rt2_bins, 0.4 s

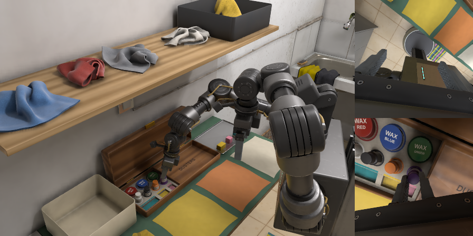R 623 -55 66, 25 5 -97, 22 -98 0, 23. L 274 156 455, 0 0 -100, 1 -100 0, 110. Base. Camera 188 1019 1060, 28 -81 -52, -94 -33 0

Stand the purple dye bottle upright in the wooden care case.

0 128 128 121 128 128 128 217 128 128 128 128 128 128 0 128 128 128
